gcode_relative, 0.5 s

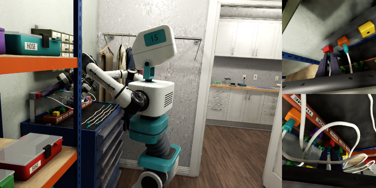R 601 99 98, 34 62 -71, -88 47 0, 12. L 637 261 168, 57 59 -57, 24 -79 -57, 12. Base. Camera -363 1088 427, 39 -90 -18, -91 -41 6

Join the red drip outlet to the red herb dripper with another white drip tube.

T1 G91 G1 X0.8 Y-2.0 Z-23.2 A-1.9 B1.4 C0.4 S0.0
T2 G91 G1 X0.3 Y0.7 Z4.0 A0.1 B0.0 C0.4 S0.3
M100 (base) -0.3 -0.1 0.0
